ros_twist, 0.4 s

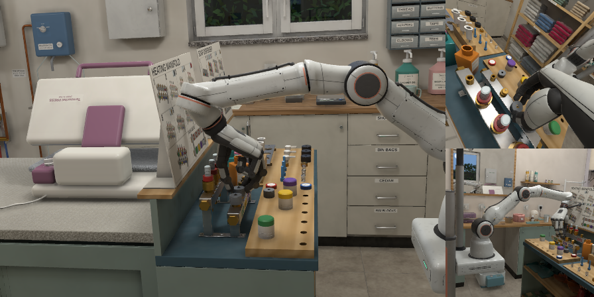R 664 -23 971, 11 -9 -99, -89 -45 -6, 25, tips 21 44 176, 34 91 177, 9 91 178, -14 60 80, -31 59 72. Base. Camera 450 1349 1435, 17 -95 -25, -98 -17 -5

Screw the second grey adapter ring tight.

twist: {linear: {x: -0.001, y: 0.001, z: -0.002}, angular: {x: 0.00, y: 0.02, z: 0.80}}
gripper: {position: 0.029}
thumb: {thumb_x: -0.003, thumb_y: -0.021, thumb_z: 0.006}
index: {index_x: 0.003, index_y: 0.012, index_z: 0.003}
middle: {middle_x: 0.000, middle_y: 0.017, middle_z: 0.005}
ring: {ring_x: 0.000, ring_y: -0.004, ring_z: 0.001}
little: {little_x: 0.000, little_y: 0.000, little_z: 0.000}
cmd_vel: {linear: {x: 0.000, y: 0.000}, angular: {z: 0.000}}
